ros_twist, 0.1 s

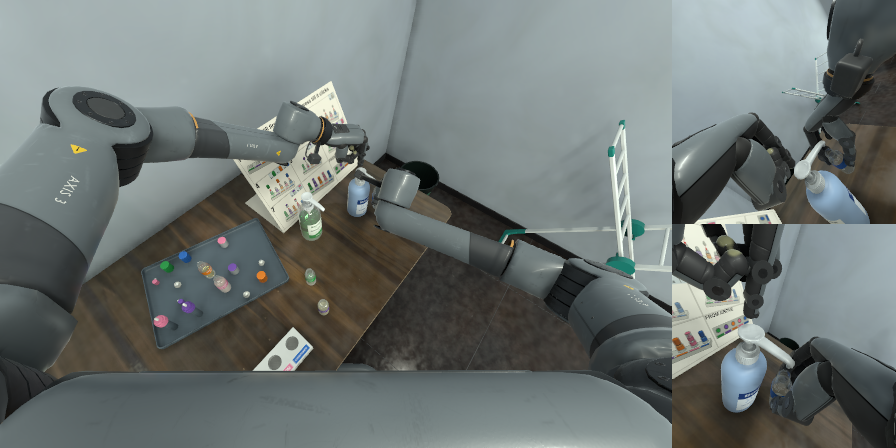R 613 -126 117, 12 25 -96, 87 -50 -2, 21, tips 17 27 123, 25 65 125, 6 64 124, -14 43 57. L 662 -63 214, 10 -29 -95, -33 89 -31, 0, tips 23 -44 81, 24 -47 124, 6 -44 75, -13 -40 67. Base. Head 0 57. Camera 120 0 727, 55 0 -84, 0 -100 0

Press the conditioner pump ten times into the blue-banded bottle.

right_twist: {linear: {x: -0.002, y: 0.010, z: 0.018}, angular: {x: 0.04, y: -0.03, z: 0.00}}
right_gripper: {position: 0.006}
right_thumb: {thumb_x: 0.000, thumb_y: 0.000, thumb_z: 0.000}
right_index: {index_x: 0.000, index_y: 0.000, index_z: 0.000}
right_middle: {middle_x: 0.000, middle_y: 0.000, middle_z: 0.000}
right_ring: {ring_x: 0.000, ring_y: 0.000, ring_z: 0.000}
left_twist: {linear: {x: -0.003, y: 0.001, z: -0.038}, angular: {x: 0.00, y: 0.00, z: 0.00}}
left_gripper: {position: 0.000}
left_thumb: {thumb_x: 0.000, thumb_y: 0.000, thumb_z: 0.000}
left_index: {index_x: 0.000, index_y: 0.000, index_z: 0.000}
left_middle: {middle_x: 0.000, middle_y: 0.000, middle_z: 0.000}
left_ring: {ring_x: 0.000, ring_y: 0.000, ring_z: 0.000}
cmd_vel: {linear: {x: 0.000, y: 0.000}, angular: {z: 0.00}}
head: {pan: 0.00, tilt: 0.00}
